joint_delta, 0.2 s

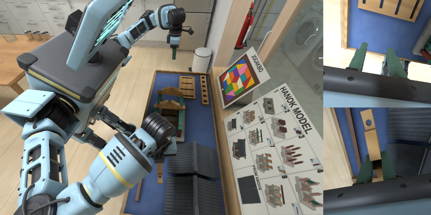R joints 128 50 -84 110 99 -99 -48, 480 -240 959, 0 0 -100, 95 32 -1, 18. L joints 148 73 -91 118 109 -108 57, 402 363 1034, 0 0 -100, 15 -99 0, 39. Torso joints 349. Base. Camera 549 -438 1506, -18 62 -76, 96 27 -1

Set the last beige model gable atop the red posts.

R509471504496512499432482 L501500501500501499500500 T499 B500500500
